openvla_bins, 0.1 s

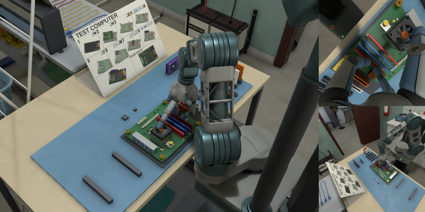R 79 31 1346, -10 76 64, -75 -48 45, 15, tips 0 -17 157, 124 0 138, 0 17 157, -124 0 138. Base. Camera 1070, 1 -70 -72

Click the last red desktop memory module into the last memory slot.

128 128 128 128 128 128 25 128 128 128 128 128 128 128 128 128 128 128 128 128 128 128
